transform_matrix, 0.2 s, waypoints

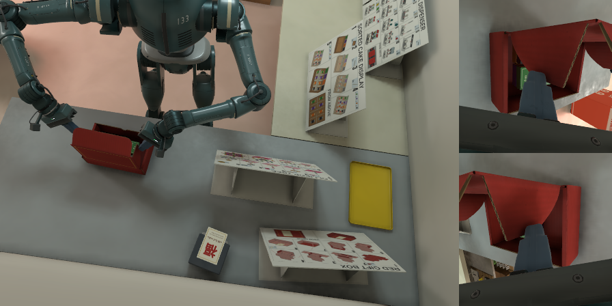R 447 -308 162, 33 52 -79, 3 -84 -54, 0. L 489 -76 163, 13 -60 -79, -31 -78 55, 0. Base. Camera 932 160 1313, -35 7 -93, -1 100 8
right matrix: 0.942 0.027 0.333 0.447 -0.158 -0.842 0.516 -0.308 0.295 -0.539 -0.789 0.162; gripper: 0.000
left matrix: 0.943 -0.306 0.132 0.489 -0.168 -0.779 -0.604 -0.076 0.287 0.547 -0.786 0.163; gripper: 0.000
base: 0.000 0.000 0.000

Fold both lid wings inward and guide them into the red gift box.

right matrix: 0.943 0.026 0.331 0.459 -0.158 -0.841 0.517 -0.345 0.292 -0.540 -0.789 0.174
left matrix: 0.946 -0.302 0.123 0.513 -0.170 -0.778 -0.604 -0.045 0.278 0.551 -0.787 0.176
